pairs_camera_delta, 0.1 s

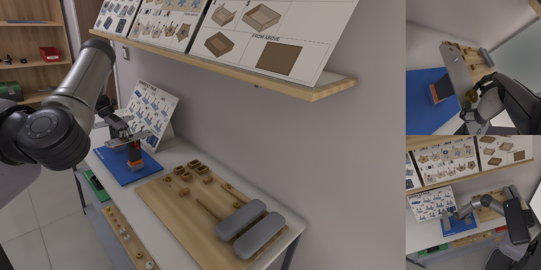R -325 21 954, -5 88 48, 90 25 -35, 16, tips 14 19 91, 15 58 92, 5 38 53, -8 36 48. Base. Camera 655, 5 -88 -47

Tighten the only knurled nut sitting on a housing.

position x=+0 y=-1 z=+0 rotation rx=+1.8 ry=-31.3 rz=-17.0 grip=+4 thumb thumb_x=+0 thumb_y=-2 thumb_z=+1 index index_x=+0 index_y=+2 index_z=+0 middle middle_x=+0 middle_y=+0 middle_z=+1 ring ring_x=+0 ring_y=-1 ring_z=+1 | base forward=+0 left=+0 turn_left=+0.0
